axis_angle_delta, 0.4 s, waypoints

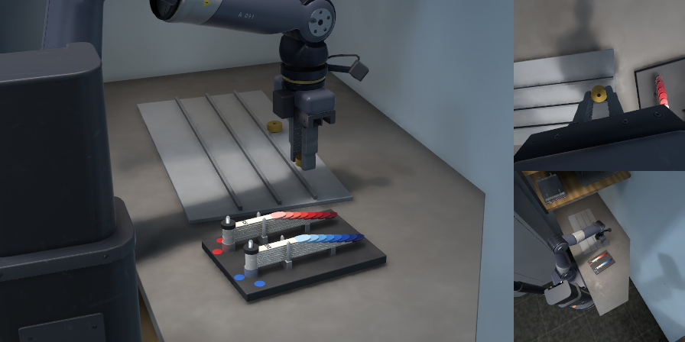R 168 -406 847, 0 0 -100, -99 -14 0, 26. Base. Camera -954 25 1402, 86 -27 -43, -31 -95 -1

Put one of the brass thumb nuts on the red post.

position: -10.4 11.8 2.7; rotation: 0.83 0.53 -0.16 0.3; gripper: 0.1
base: 0.0 0.0 0.0
